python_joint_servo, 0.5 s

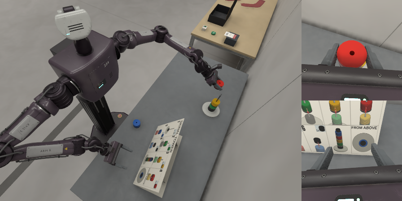R joints 93 92 -141 136 12 -30 -110, 436 -238 991, 78 24 -58, 29 -96 0, 85. L joints 59 68 -62 81 -32 -28 -84, 694 486 1066, 78 22 -59, 27 -96 0, 55. Torso joints 813. Base. Camera 635 -356 1937, -27 46 -85, 84 54 3
right.servo_j([1.628, 1.599, -2.462, 2.371, 0.210, -0.526, -1.920])
right.gripper.move(0.085)
left.servo_j([1.024, 1.178, -1.083, 1.417, -0.554, -0.482, -1.463])
left.gripper.move(0.055)
torso.move(0.813)
base.move(0.000, 0.000, 0.000)

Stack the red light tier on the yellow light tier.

right.servo_j([1.628, 1.602, -2.463, 2.373, 0.211, -0.525, -1.924])
left.servo_j([1.075, 1.013, -1.092, 1.266, -0.542, -0.513, -1.526])
left.gripper.move(0.049)
